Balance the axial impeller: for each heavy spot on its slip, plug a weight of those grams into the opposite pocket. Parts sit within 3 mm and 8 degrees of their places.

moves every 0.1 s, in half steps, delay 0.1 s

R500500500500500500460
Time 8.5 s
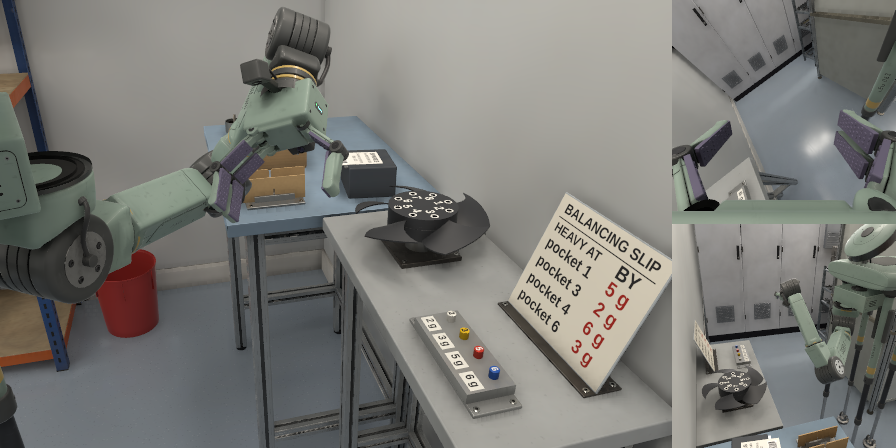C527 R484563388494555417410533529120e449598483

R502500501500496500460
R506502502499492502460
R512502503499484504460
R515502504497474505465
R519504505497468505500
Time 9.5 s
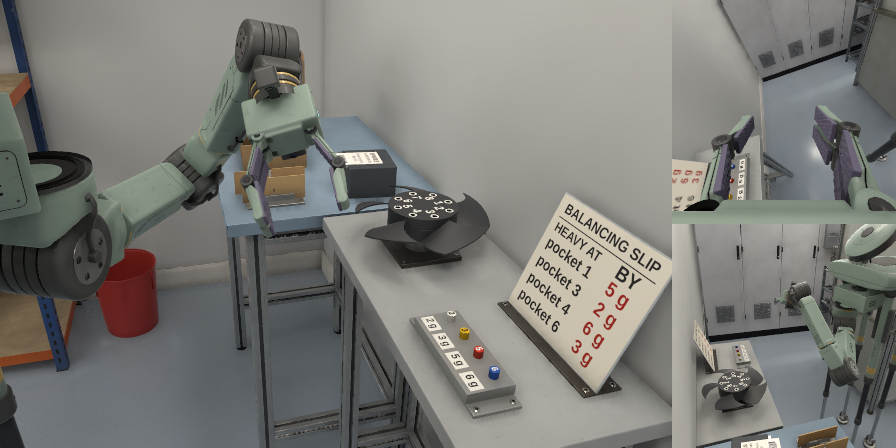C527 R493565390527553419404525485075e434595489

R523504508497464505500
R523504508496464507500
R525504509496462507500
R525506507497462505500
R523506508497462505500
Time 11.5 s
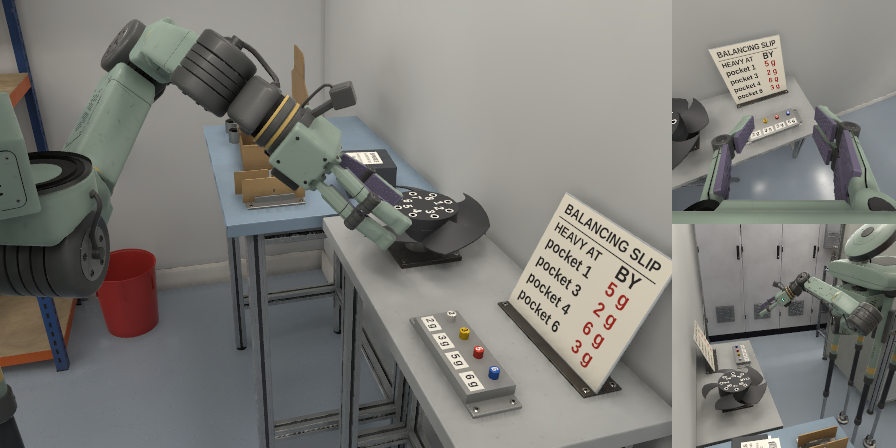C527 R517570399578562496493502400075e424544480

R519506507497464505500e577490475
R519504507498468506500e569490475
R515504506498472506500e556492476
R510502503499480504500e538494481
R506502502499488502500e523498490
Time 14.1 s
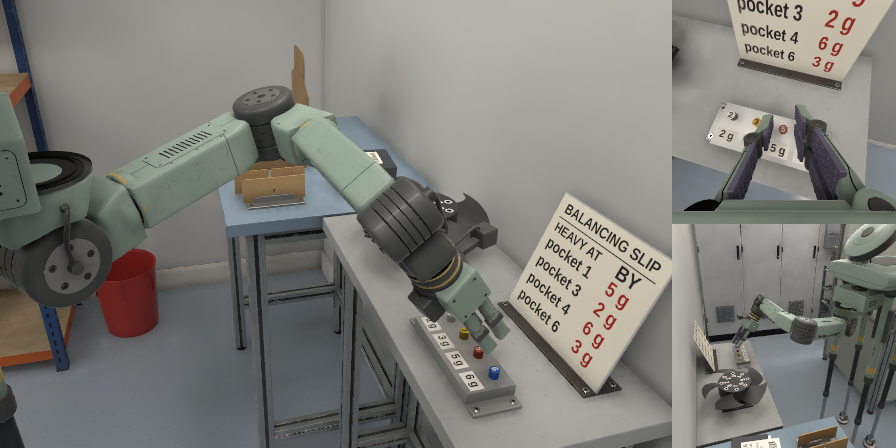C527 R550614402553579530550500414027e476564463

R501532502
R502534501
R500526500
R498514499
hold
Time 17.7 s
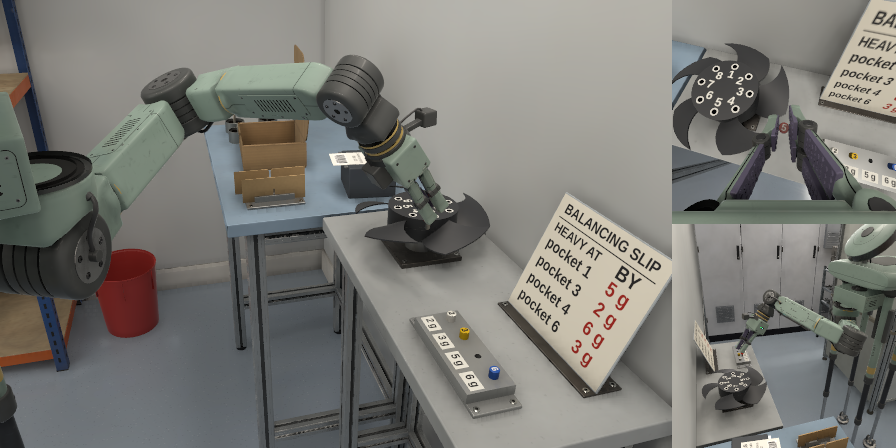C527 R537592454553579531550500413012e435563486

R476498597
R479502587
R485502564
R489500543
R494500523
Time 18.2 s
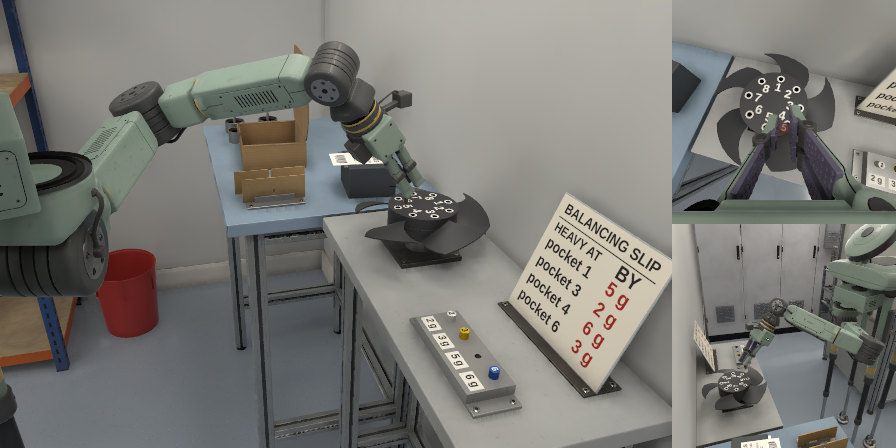C527 R531592477553579531550500414012e419570490

hold
hold
hold
hold
R497504512
R494510523
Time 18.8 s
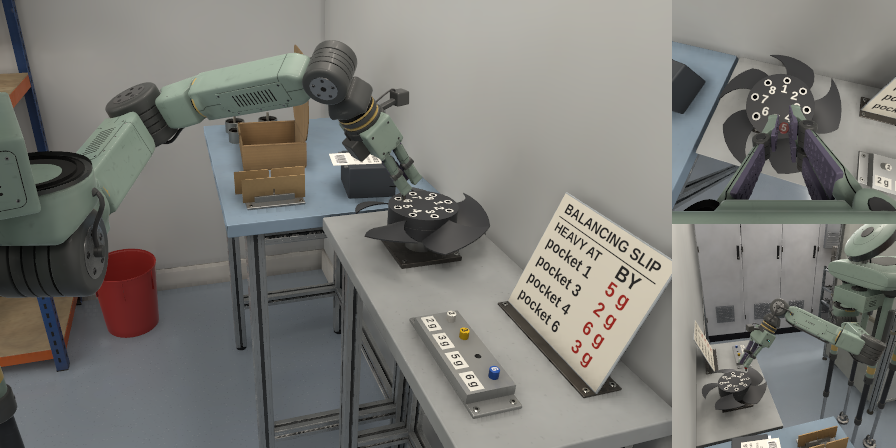C527 R531592478553579531550500414012e418570490

R493520525
R495526517
R497524510
R499520502
R500518500
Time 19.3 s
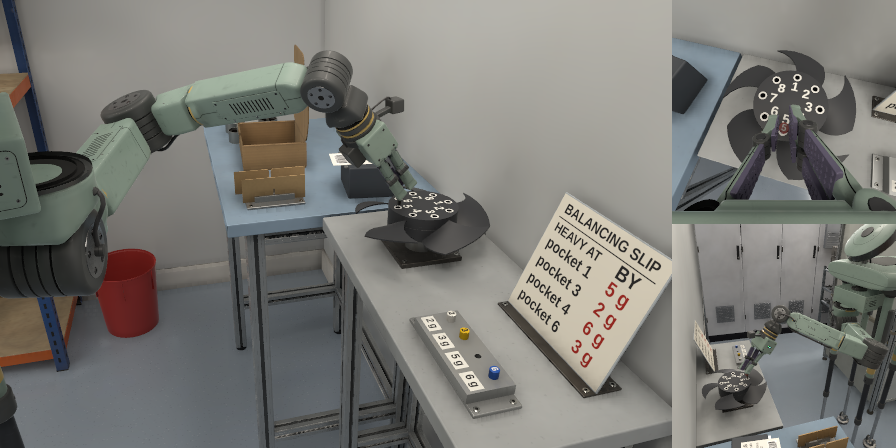C527 R530597483553579531550500414012e415574491

R500518500
R500518500
R500516500
hold
hold
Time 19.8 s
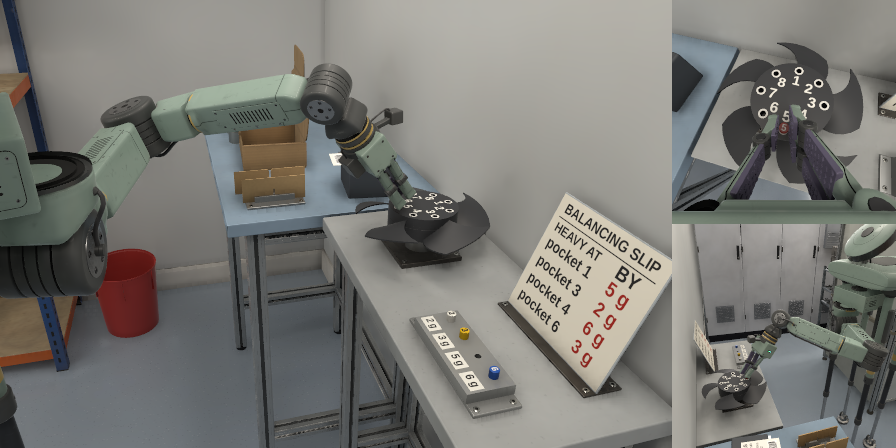C527 R530602483553579531550500414012e415576491

R500502500499500502510
R500502500499500502508
hold
hold
hold
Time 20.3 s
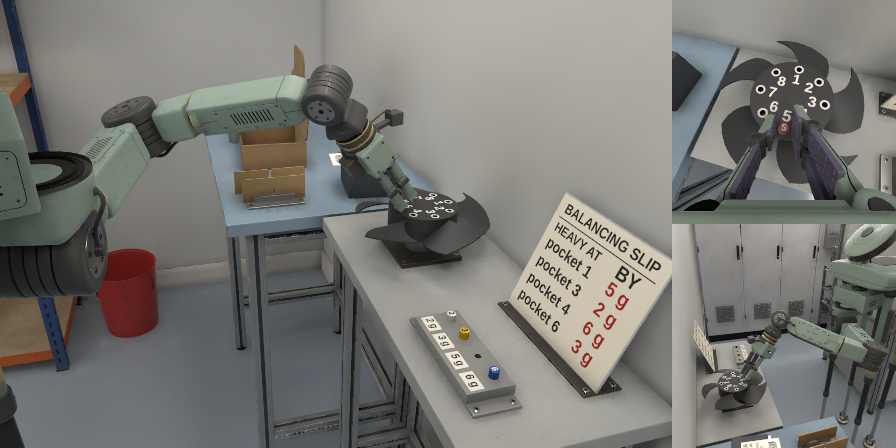C527 R530602482552580531550500414020e415576491

R502488501
R501476498
R503468490
R506466479501500498507
R513474450
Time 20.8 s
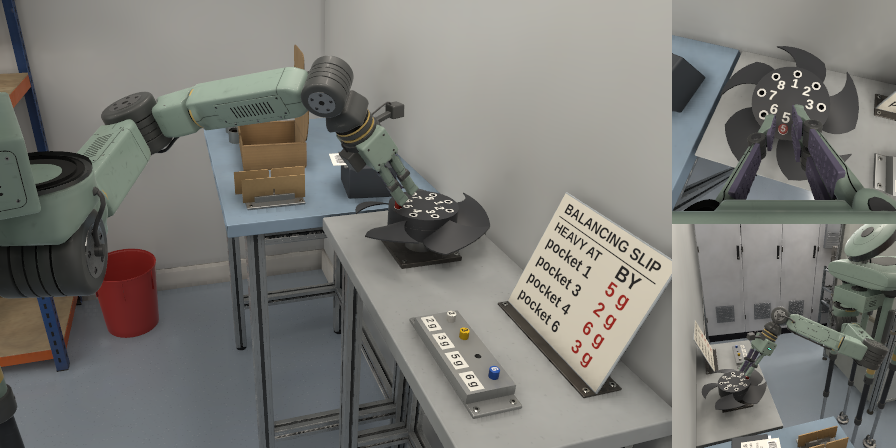C527 R530598482552580531550500414020e416574490

R519484422
R523496407
R524504403
R524510401
R524516401
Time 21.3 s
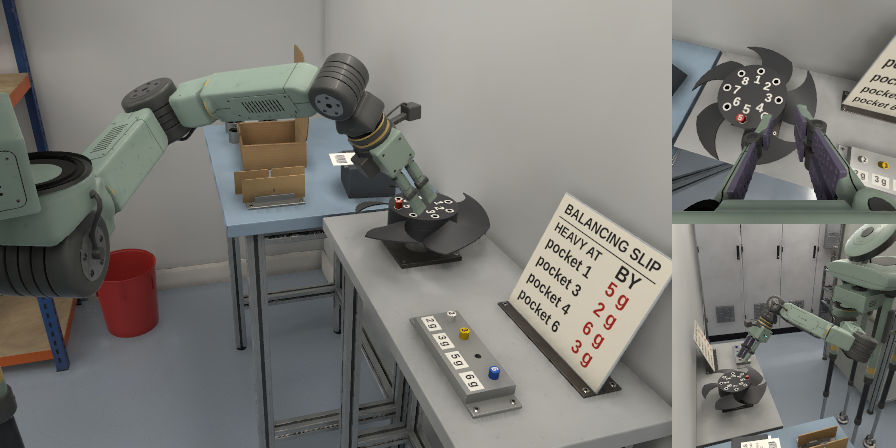C527 R536595459553579531550500414027e431566487

R523524405
R522532409
R522542411
R520548416
R517552428e562518477
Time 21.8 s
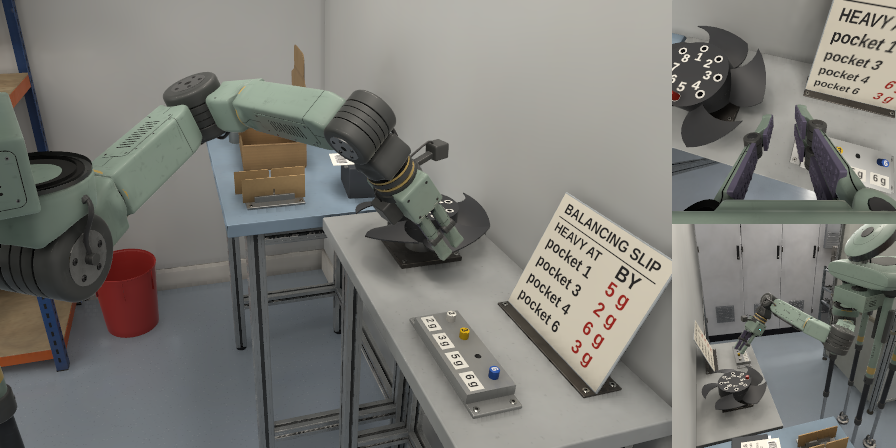C527 R541602437553579531551500414027e447564482

R514552442
R508544461
R505532474
R503516488
R501506496
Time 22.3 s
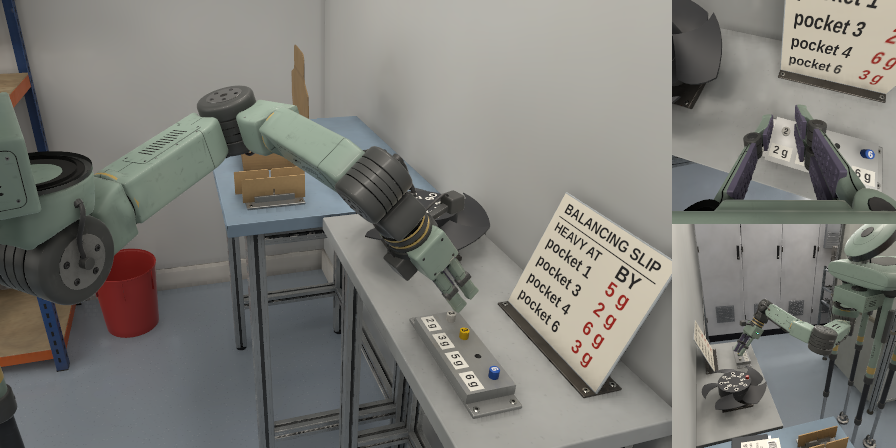C527 R544614423553579531551500414027e459568477

hold
hold
R499514502
R499528502
R500530500
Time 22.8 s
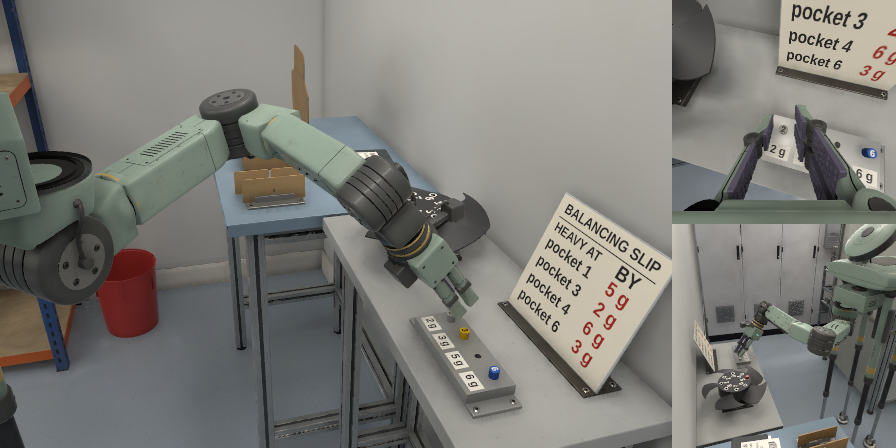C527 R545616423553579531550500414027e460569477

R498520499
R498508499
hold
hold
R500500500500500500473
hold
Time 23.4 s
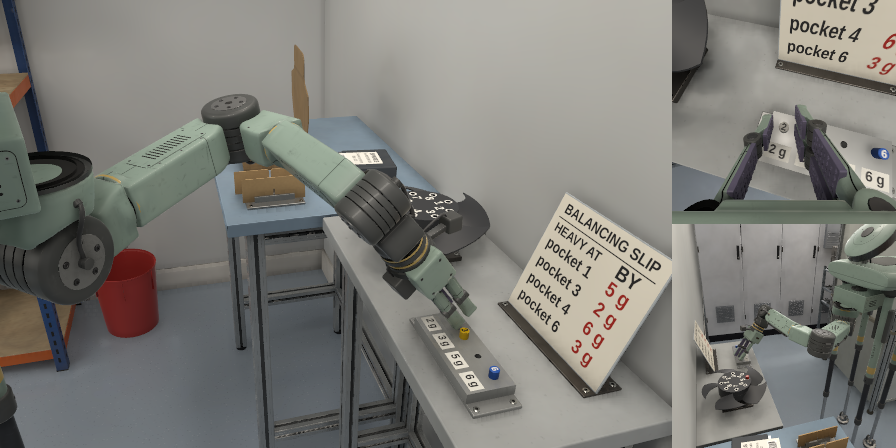C527 R544620423553579531550500414027e460571477

hold
hold
hold
hold
hold
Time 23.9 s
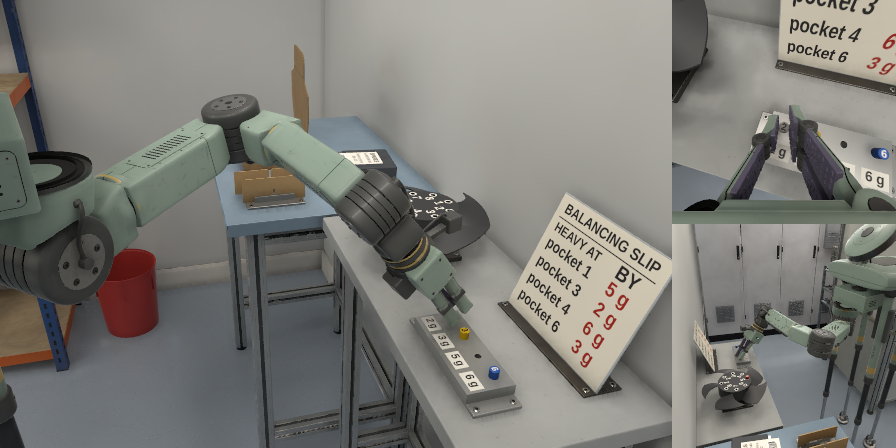C527 R544620423553579531550500414013e460571477

hold
hold
hold
R500490500
R500478500
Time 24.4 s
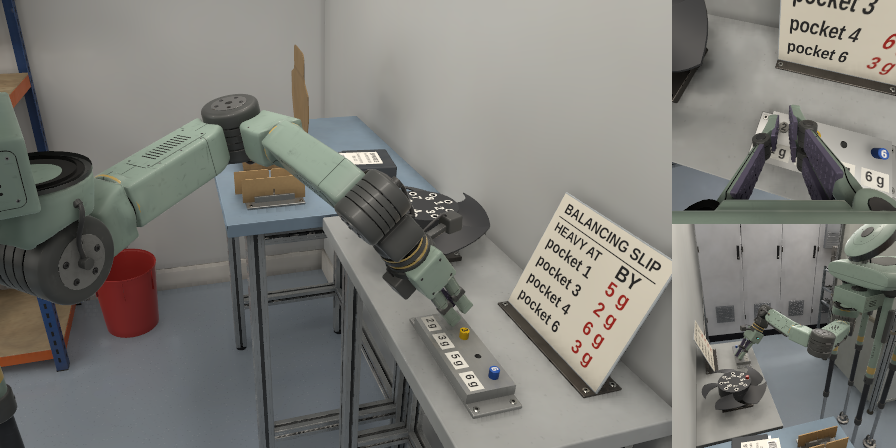C527 R544620423553579531550500414012e460571477

R499462502
R500448506
R497432526
R494424546
R490428570
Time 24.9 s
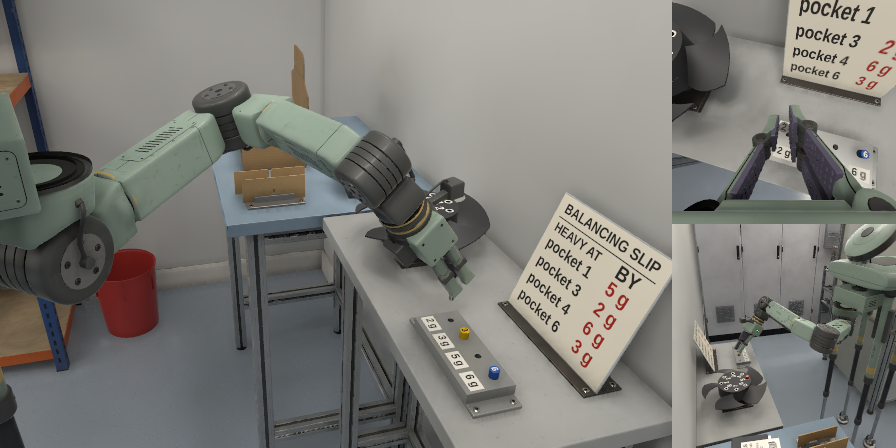C527 R544604428553579531550500414012e455564479

R487440586
R487456596
R486468600
R486476606
R485484604
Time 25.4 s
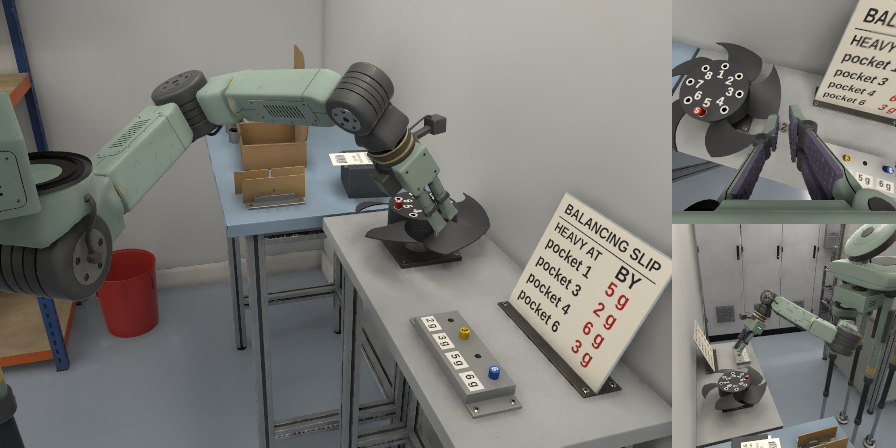C527 R540593453553579531550500413012e436564486

R484490607
R484494606
R485496602
R489500588
R490502568
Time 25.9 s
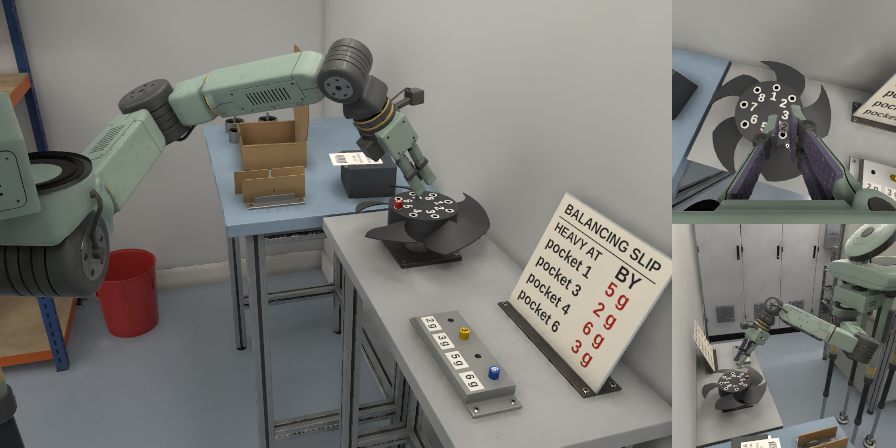C527 R536591478553579531550500414012e424568489

R493502542
R497500520
R500500508
hold
hold
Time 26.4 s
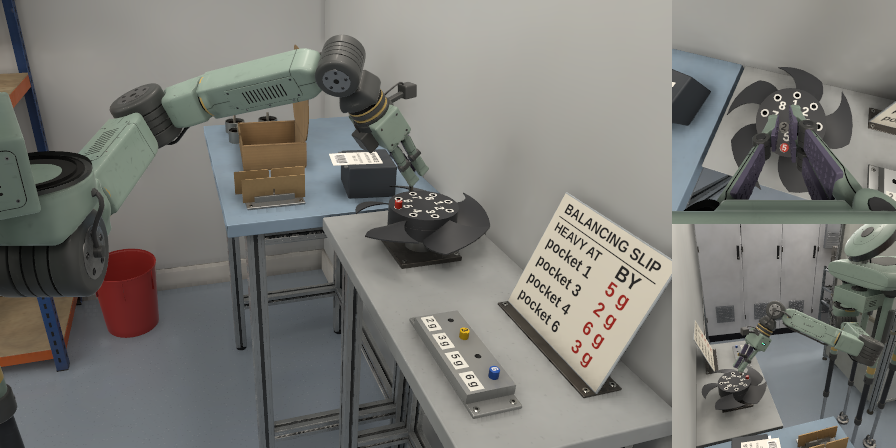C527 R535591486553579531550500414012e420570490

R505500514
R509502529
R512508547
R515514554
R511522544
R506526524
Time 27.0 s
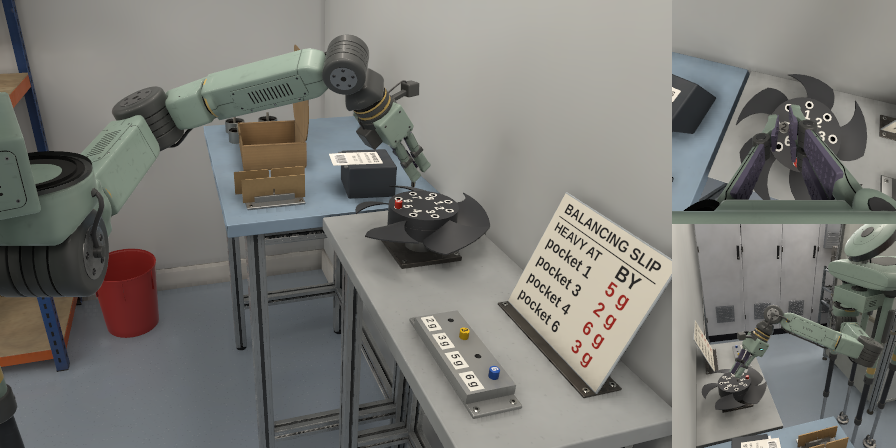C527 R538593496553579531550500414012e421573490

R502524509501500498500
R499520502
R500518500
R500520500
R500520500
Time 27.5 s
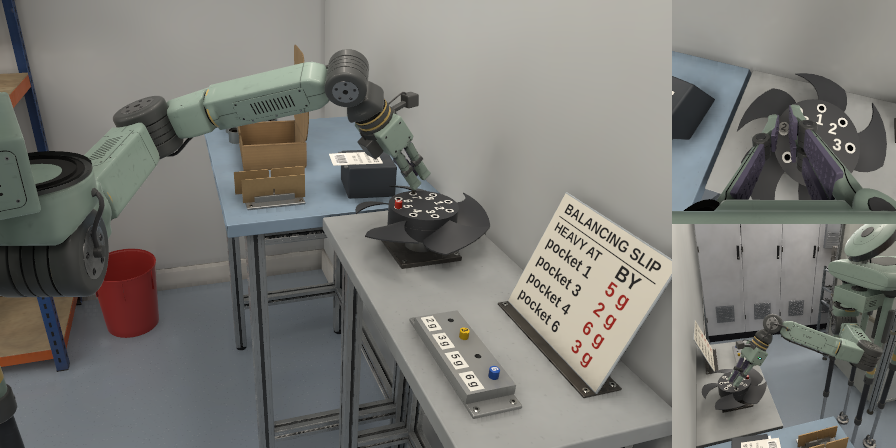C527 R539599498553579531550500413012e420577491

R500514500
R500506500
hold
hold
R500502500499500502510
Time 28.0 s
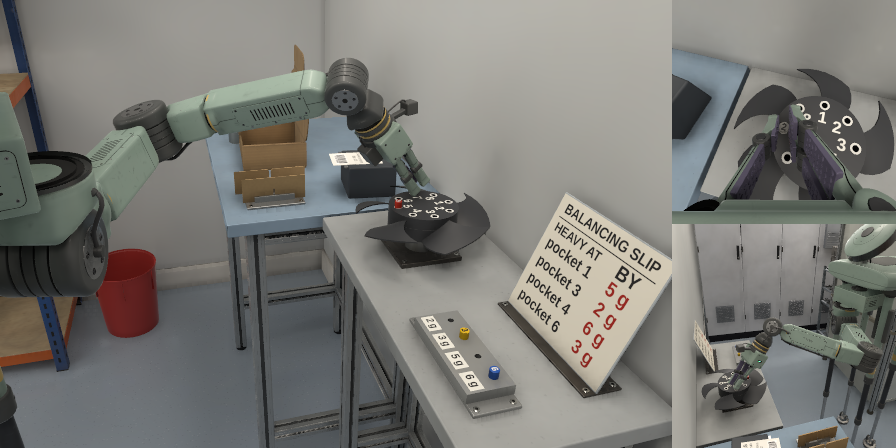C527 R539602498553579531550500414012e419577491

R500502500499500502508
hold
hold
R500494500
R500482500
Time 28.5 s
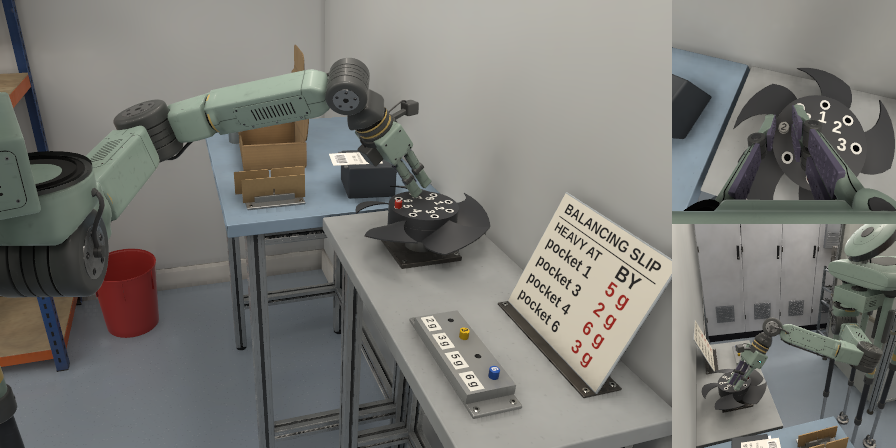C527 R539602498553579531550500413020e420577491

R500472494
R501466482
R506472456500500500507e515490498
R512484425e526490497
R516494401
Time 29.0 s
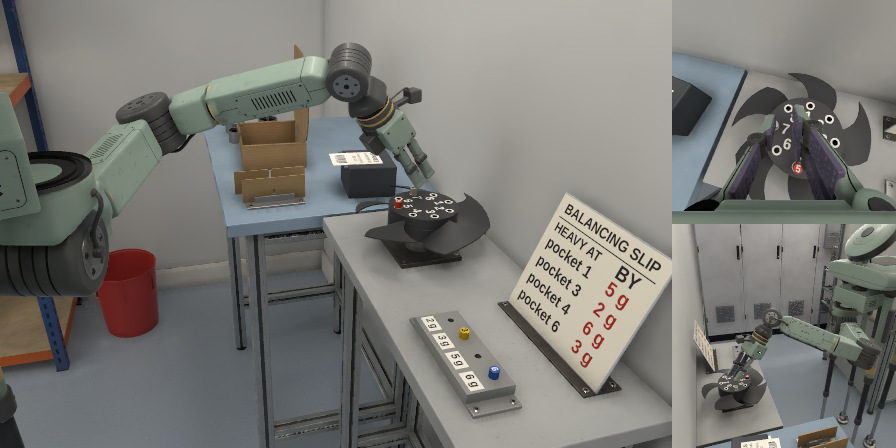C527 R539595491553579530550500414023e422574490

R514498394
R515500390
R514504392500500500500
R514506392
R515508390
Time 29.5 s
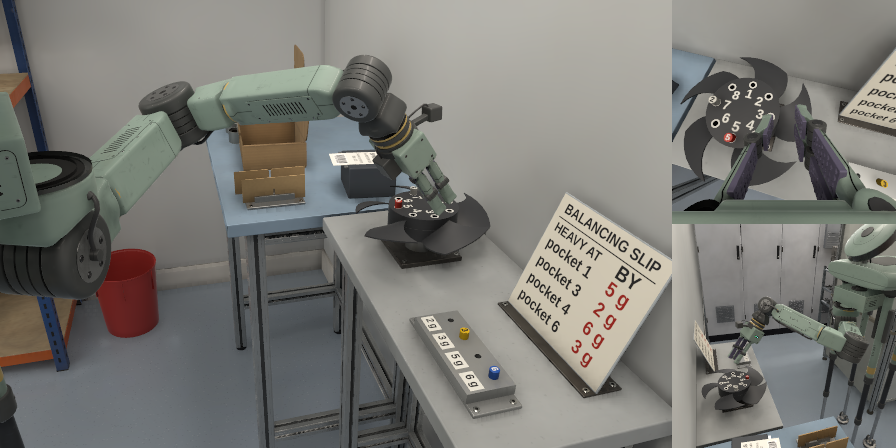C527 R543595463553579531550500414027e433569488

R516508394
R515512390
R514516394
R514518392
R513522396
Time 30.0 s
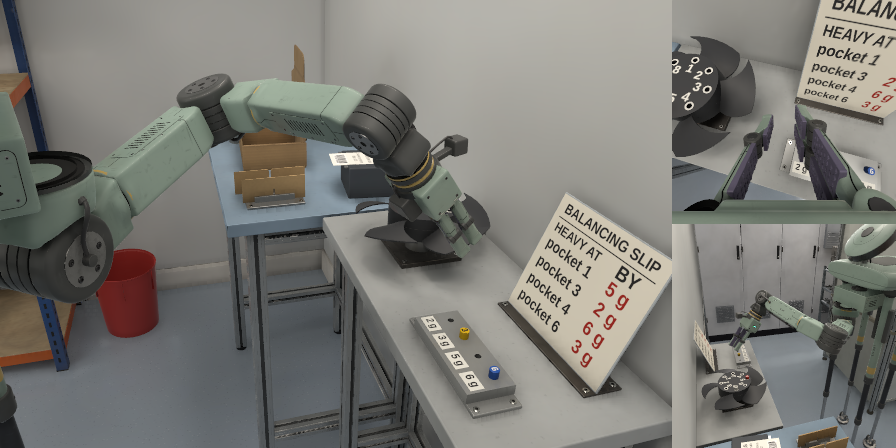C527 R547598434553579531550500414027e451564480

R513526396
R515530396
R515534398
R514540402
R510542416
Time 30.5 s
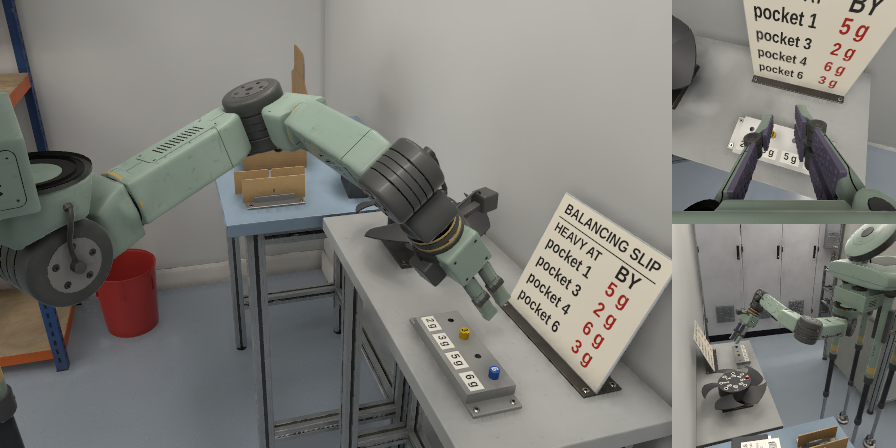C527 R551606406553579531550500414027e472562467

R508540432
R506530454
R503520472
hold
hold
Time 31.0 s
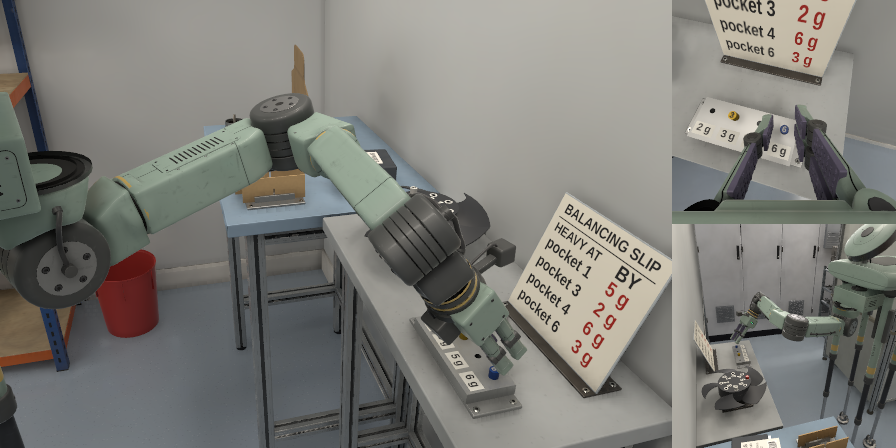C527 R553614392553579531550500414027e483565455

hold
R500514500501500498500
R502528501
R502530501
R500520500
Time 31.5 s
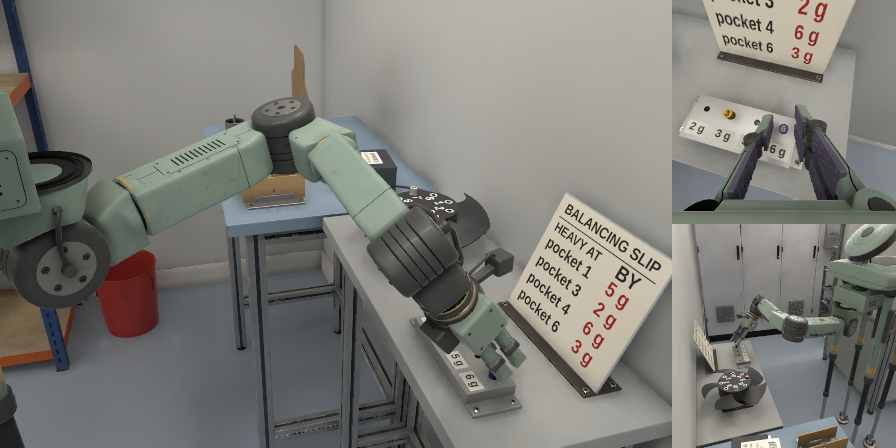C527 R553618392554578531550500414027e483566456

R498508499
hold
hold
R500500500500500500473
hold
hold
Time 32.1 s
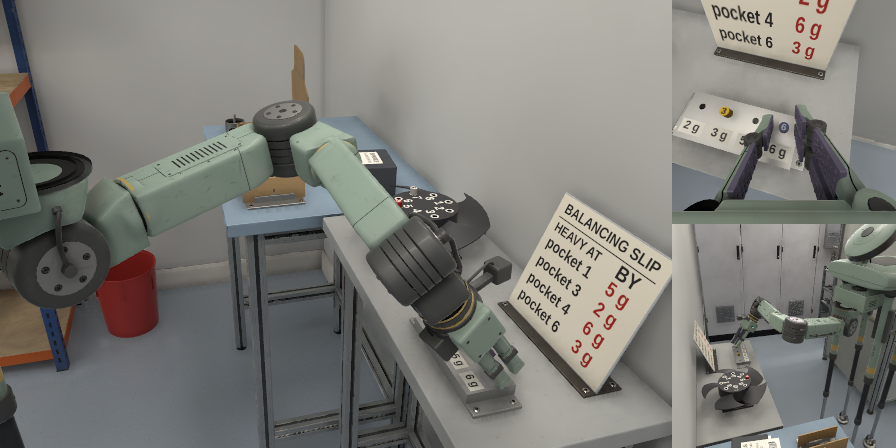C527 R553620392554578531550500414026e484568456

hold
hold
hold
hold
hold
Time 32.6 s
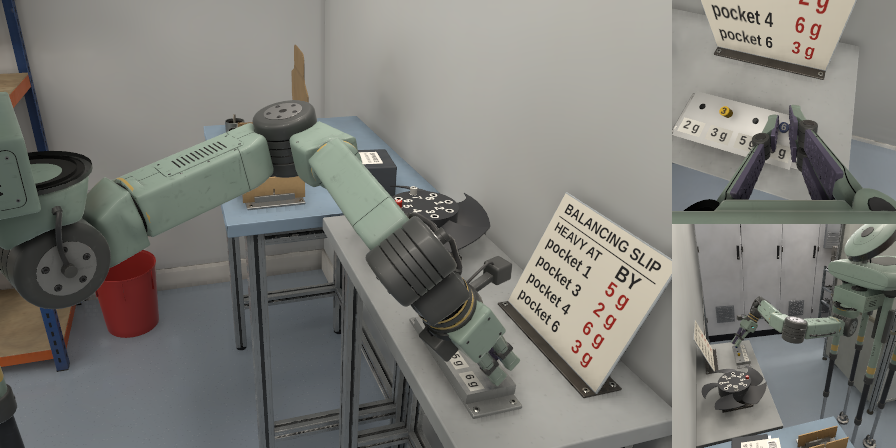C527 R553620392554578531550500414012e484568456

hold
hold
R500490500
R500478500
R499464502
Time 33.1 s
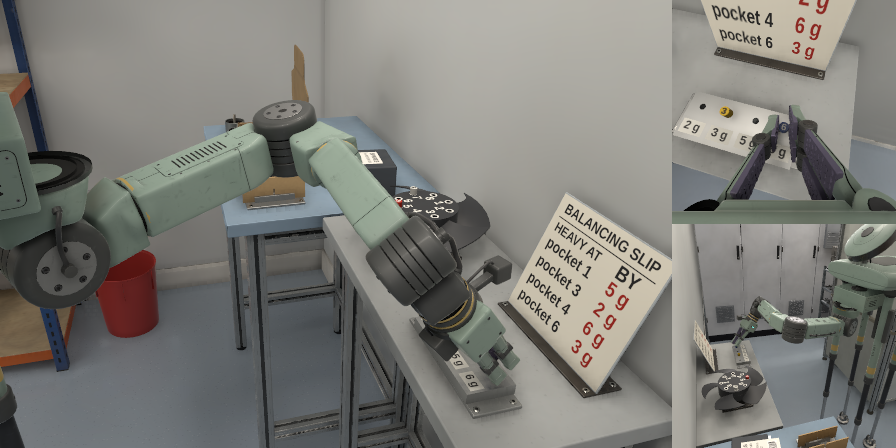C527 R553618392554578531550500414012e483567456

R500452506
R500438525
R498430545e467478531
R497432567
R497442582
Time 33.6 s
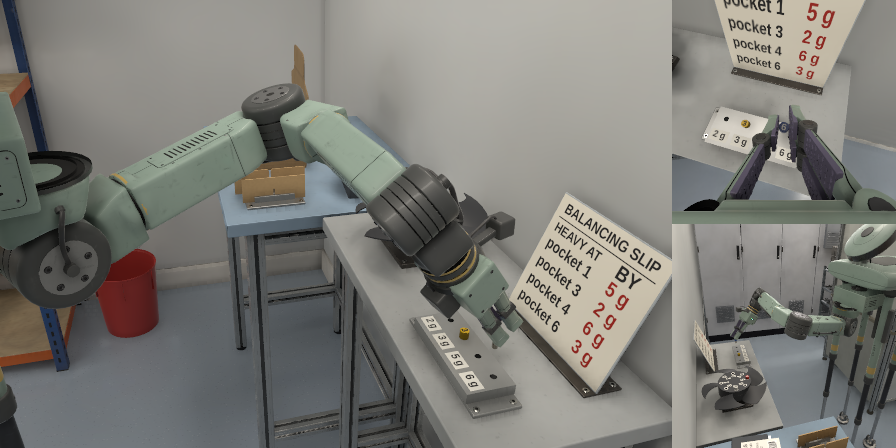C527 R552603399554578531550500413012e476561461

R496454592500500500500
R495464596
R495474598
R496480598
R495484602
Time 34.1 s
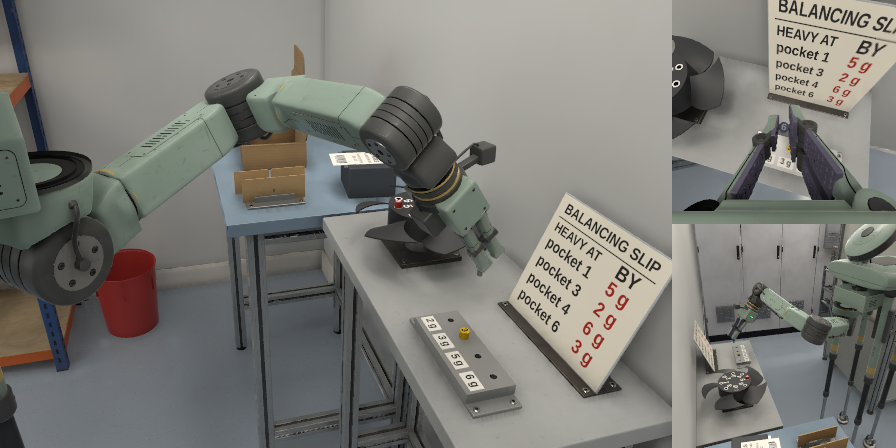C527 R551593424554579531550500413012e459560475

R494488600
R493492604
R495494602
R495496602
R496498600
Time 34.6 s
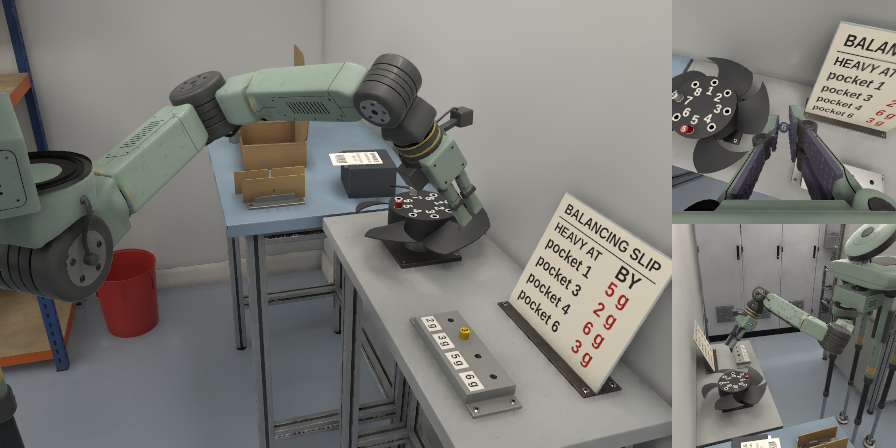C527 R550590451554579531550500413012e444564484

R496500592
R495500581
R496502561
R497500543
R498500522e495510503
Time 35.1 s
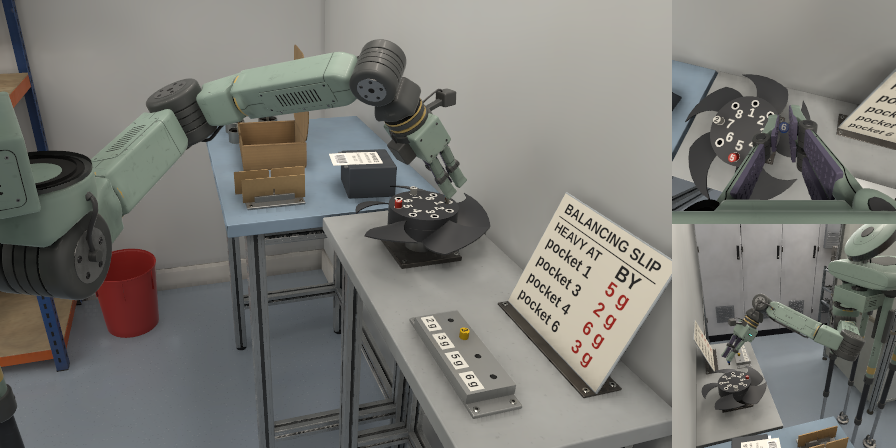C527 R549590473554579531550499413012e435568487

R500500506
hold
hold
R500500515
R499500533
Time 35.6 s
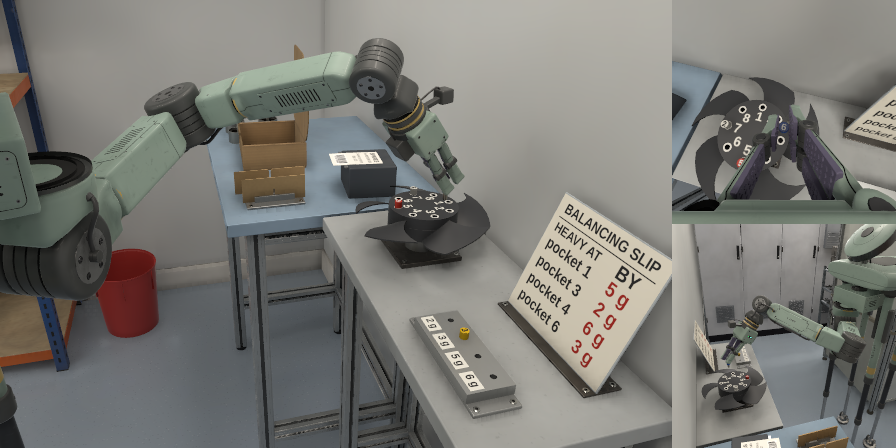C527 R549590474554578531550500413012e435569487

R498504553
R498506568
R498512576
R499518572
R499524551
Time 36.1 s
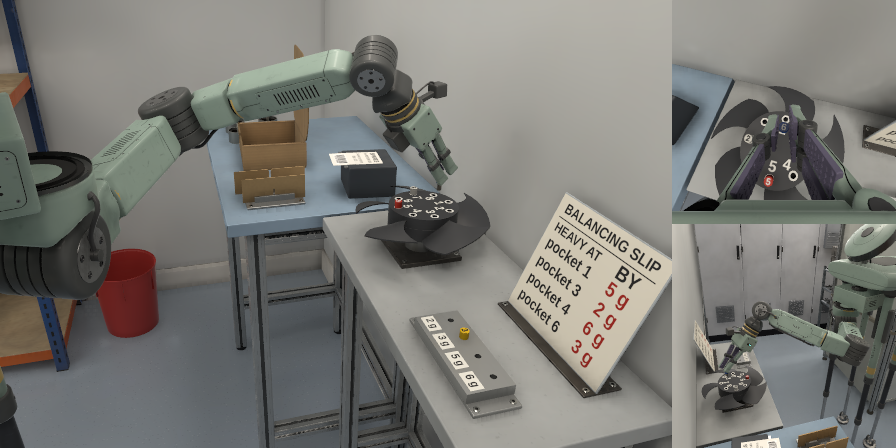C527 R548592491554579531550499413012e431573489

R498528531
R499524510
R501520502
R500518500
R501518498
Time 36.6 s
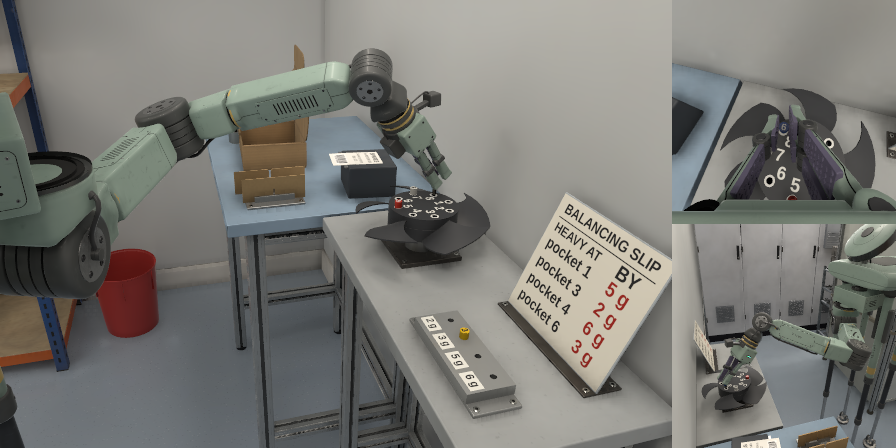C527 R548598497554578531550500414012e430576489

R501518498
R500514500
R500508500
hold
hold
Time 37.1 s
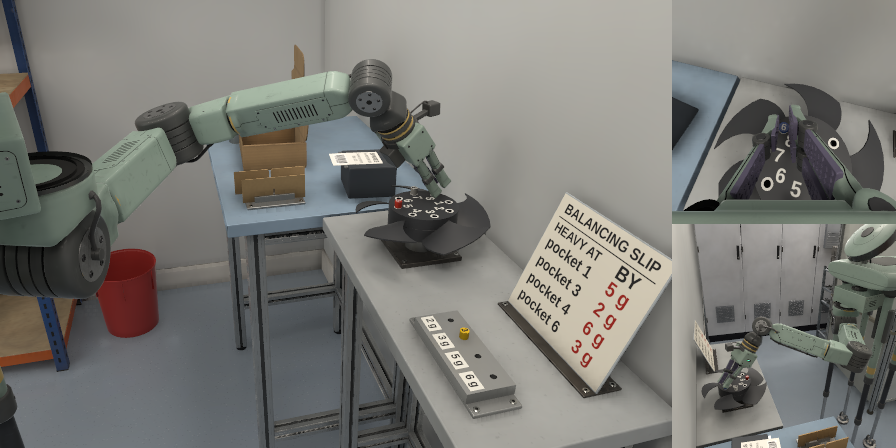C527 R548602497554578531550500414012e429578490

R500502500500500500510
R500502500500500500508
hold
hold
R500494500
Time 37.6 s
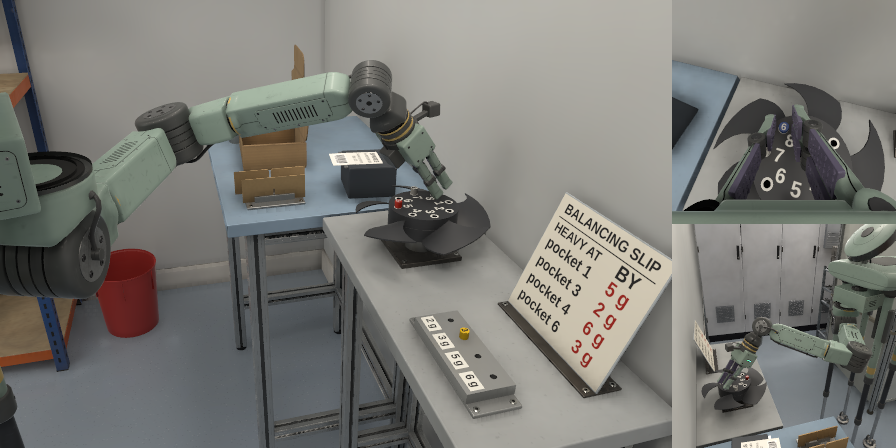C527 R548602496554578531550500414020e429578490

R500482500
R500472494
R499466481
R500470454499500502507
R500482421
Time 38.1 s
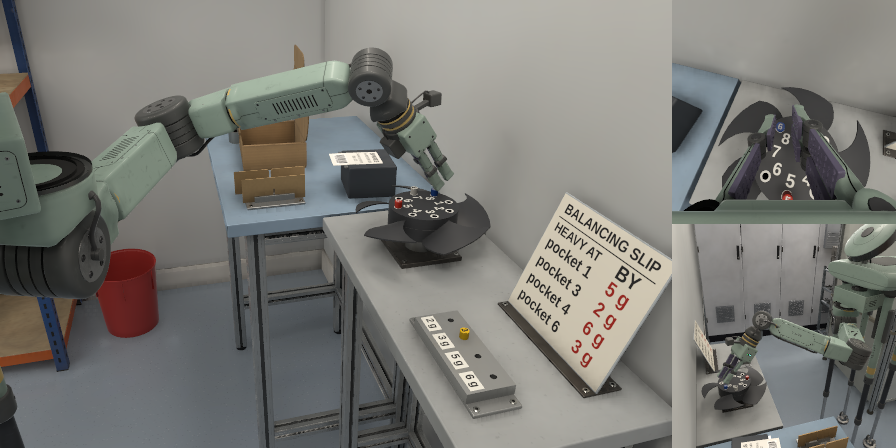C527 R548596494554578531550500414020e430575489

R500494401
R498500390
R498504390
R499508386
R500514390
